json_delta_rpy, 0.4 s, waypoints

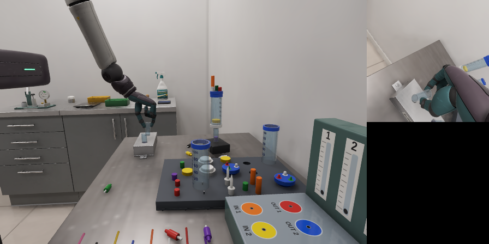R 293 455 85, 10 -15 -98, 86 50 2, 6, tips 16 32 124, 16 60 125, 6 45 63, -10 43 56, -22 42 51. Base. Camera 594 -337 290, -19 95 -23, 98 19 -3

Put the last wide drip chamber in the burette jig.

{"arm": {"position": {"x": -3.8, "y": -1.1, "z": -2.0}, "rotation": {"roll": 0.1, "pitch": -0.1, "yaw": 0.0}, "grip": 0.00, "thumb": {"thumb_x": 1.5, "thumb_y": 15.0, "thumb_z": -4.7}, "index": {"index_x": 2.2, "index_y": -14.3, "index_z": -5.1}, "middle": {"middle_x": -0.1, "middle_y": 0.0, "middle_z": 0.8}, "ring": {"ring_x": -0.2, "ring_y": 0.3, "ring_z": -0.1}, "little": {"little_x": 0.5, "little_y": -0.4, "little_z": 0.5}}}
